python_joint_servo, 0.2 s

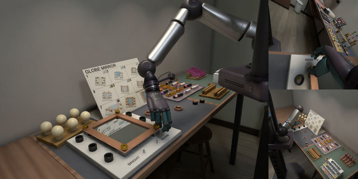R joints -56 64 38 84 3 49 -107, 34 487 65, 0 0 -100, -100 -5 0, 40, tips 16 20 124, 24 75 125, 6 75 125, -10 40 66, -21 39 60. Torso joints 732. Base. Camera -599 739 436, 93 -22 -31, -24 -97 -6
arm.servo_j([-0.970, 1.108, 0.666, 1.474, 0.047, 0.849, -1.864])
arm.gripper.move(0.040)
arm.move_thumb(0.016, 0.020, 0.124)
arm.move_index(0.024, 0.075, 0.125)
arm.move_middle(0.006, 0.075, 0.125)
arm.move_ring(-0.010, 0.040, 0.066)
arm.move_little(-0.021, 0.039, 0.060)
torso.move(0.732)
base.move(0.000, 0.000, 0.000)

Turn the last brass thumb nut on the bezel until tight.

arm.servo_j([-0.979, 1.144, 0.657, 1.377, 0.035, 0.915, -1.868])
arm.gripper.move(0.041)
arm.move_thumb(0.015, 0.019, 0.125)
arm.move_index(0.024, 0.074, 0.125)
